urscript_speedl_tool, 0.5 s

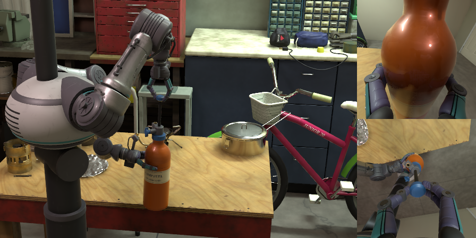R -49 509 1494, 0 100 0, 96 0 -28, 16, tips 0 -13 95, 8 13 96, -8 14 96. L -60 725 1498, 97 21 -15, -15 0 -99, 73, tips 0 42 96, 8 -43 97, -8 -43 97. Camera 892, 0 36 93, 100 -1 0

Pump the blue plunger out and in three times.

speedl(in_tool([0.002, -0.003, 0.082, 0.00, 0.00, 0.00]), a=5) # right
rq_move(253) # right
set_thumb([0.000, 0.000, 0.000]) # right
set_index([0.000, 0.000, 0.000]) # right
set_middle([0.000, 0.000, 0.000]) # right
speedl(in_tool([0.000, 0.000, 0.000, 0.00, 0.00, 0.00]), a=5) # left
rq_move(78) # left
set_thumb([0.000, 0.000, 0.000]) # left
set_index([0.000, 0.000, 0.000]) # left
set_middle([0.000, 0.000, 0.000]) # left
